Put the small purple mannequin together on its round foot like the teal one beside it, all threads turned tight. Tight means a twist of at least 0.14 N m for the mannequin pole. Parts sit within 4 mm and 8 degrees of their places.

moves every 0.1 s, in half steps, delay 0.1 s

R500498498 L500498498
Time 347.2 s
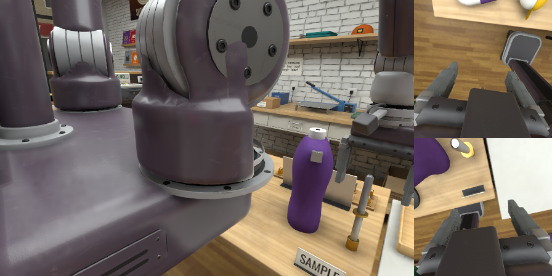C518 R579556343501600500567500426094e545441324 L399534452500600501568501426094e420429405

R500494498 L500494498
R500484498e500486500 L500484498e500486500
R500472498e502472501 L499472496e500470500
R500460498e502462500 L499460496e500460500
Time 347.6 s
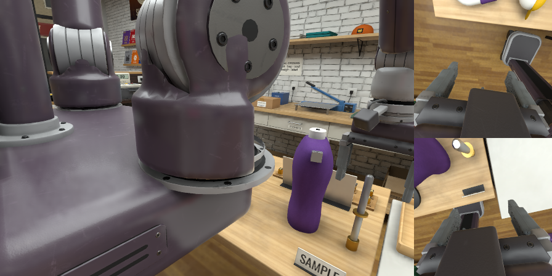C518 R579553343501600500567500426094e545438324 L399530452500600501568501426094e420426405

R499450496e495454497 L499450496e501456496
R499448496e495452497 L500446498e503454495
R499454496e500458500 L500452498e501458498
R500458498e500460500 L500458498e500460500
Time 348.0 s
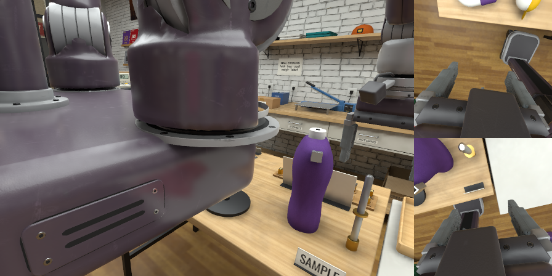C518 R579542342501600500567500426094e544428324 L399520452500600500568501426094e420417404

R500460498e500462500 L500460498e500460500
R500460498e500460500 L500458498e500460500
R500460498e500460500 L500460498e500460500
R500462498e502462501 L499460496e500460500
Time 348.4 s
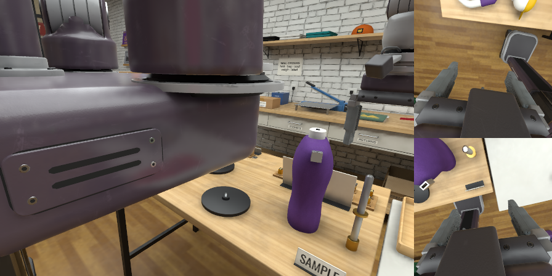C518 R579533343501600500567500426094e544419324 L399511452500600500568501426094e420408404

R500462498e502462501 L499460496e500460500
R500460498e500460500 L500460498e500460500
R500460498e500462500 L500460498e500460502
R500464498e502464501 L500464498e499462502
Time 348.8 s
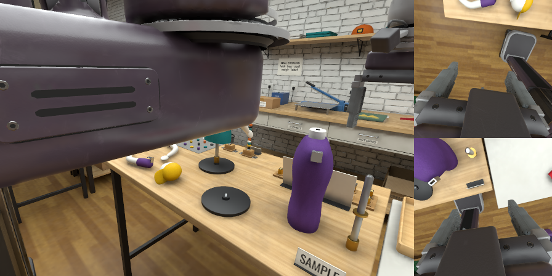C518 R579525343501600500567500426094e544411324 L399502452500600501568501426094e420399404

R499476496e507470502 L499474496e498468507
R499488496
L501496498
hold
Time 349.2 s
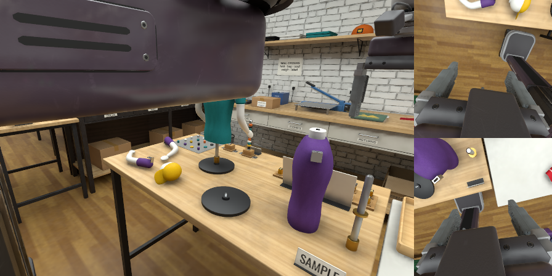C518 R579522342500600500567500426094e545407324 L399500452500600500568500426094e420395405

L500496498
hold
hold
B502505500
B505514501
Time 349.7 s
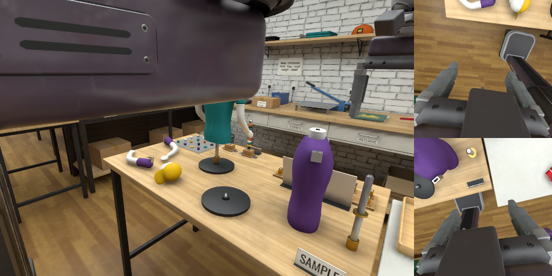C518 R579522343501600500568500426094e545407325 L399499452500600501568501426094e419395405

R499498502 B509524501
B512534502
B515544502
B518551502
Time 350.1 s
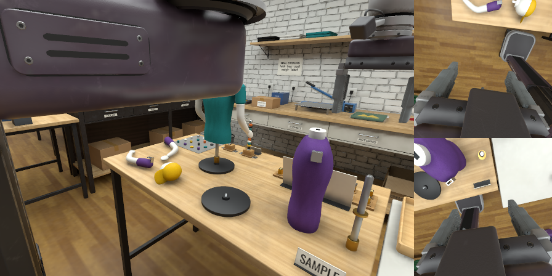C518 R573522357500600501568500427094e539407339 L392499465500600501568501427094e413395419

B520556503
B521559503
B521561503
B521561503
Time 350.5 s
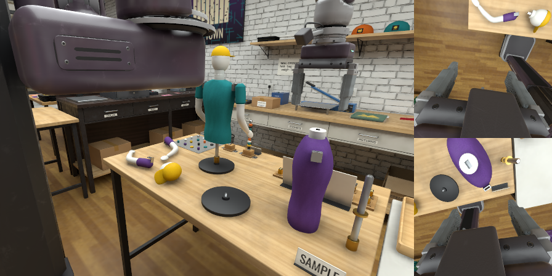C518 R562522384501600500568500427094e528407365 L380499490500600500569501427094e402395443

B521559503
B519554502
B517549502
B515542502
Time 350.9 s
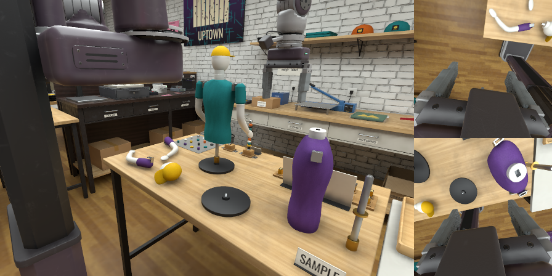C518 R550522409501600500569499428094e518407389 L368500514500600500569500428094e391395467

B512533502
B508523501
B505513501
hold
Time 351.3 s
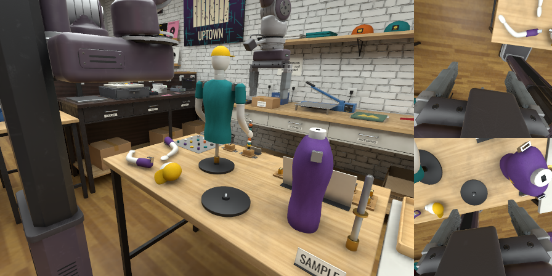C518 R546522420501600500569499428094e513407400 L363500524500600500570500428094e386395477

hold
hold
hold
hold
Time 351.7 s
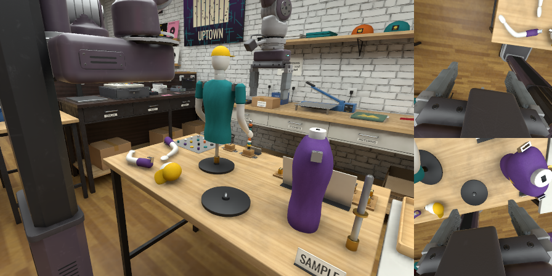C518 R546522419501600500569500428094e513407400 L364499523500600501570501428094e386395477

R512506484500502500495
R530512463500504500486
R546516437500508500500
R556518413500510500476
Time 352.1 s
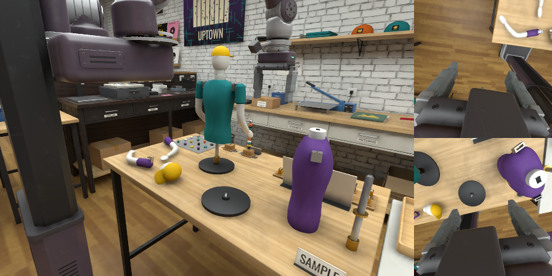C518 R552524412500600500567500426094e518409396 L363500524500600500570500428094e385395477

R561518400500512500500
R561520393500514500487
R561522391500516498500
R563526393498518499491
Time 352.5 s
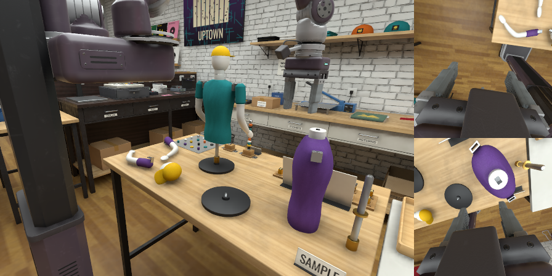C518 R566529390500600501559501419060e527415383 L363499523500600500570501428094e385395477

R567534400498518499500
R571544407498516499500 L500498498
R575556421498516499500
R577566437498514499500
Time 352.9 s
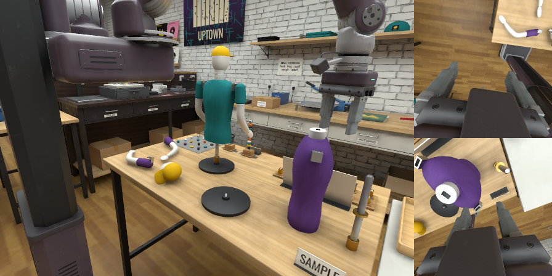C518 R581538370499600500548501412051e537429372 L363499523500600500570500428094e385395477

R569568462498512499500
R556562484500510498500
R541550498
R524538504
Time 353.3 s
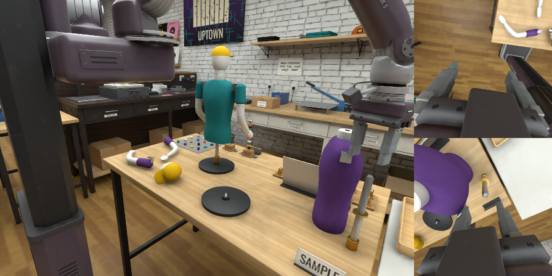C518 R594549364499600501543502410051e544445368 L363499523500600501570501428094e386395477

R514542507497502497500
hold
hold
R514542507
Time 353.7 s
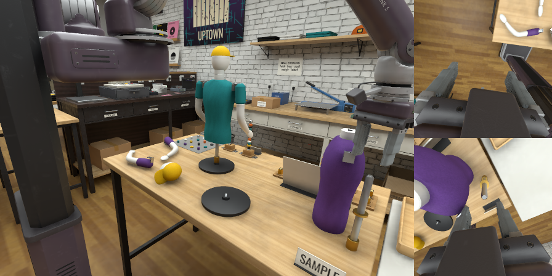C518 R594549364499600503543503410050e545448368 L362500523500600501570500428094e386395477

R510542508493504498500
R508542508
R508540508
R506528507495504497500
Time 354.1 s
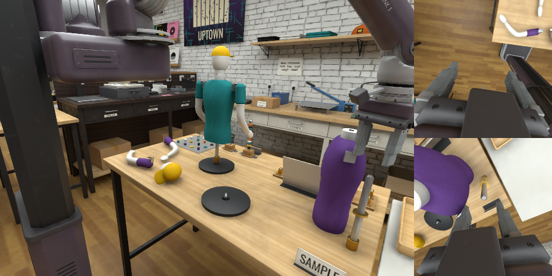C518 R594549364498600503543503410050e545449368 L362500523500600501570500428094e386395477

R503516503497502497500
R500504502
R498490500497502497500
R496472501
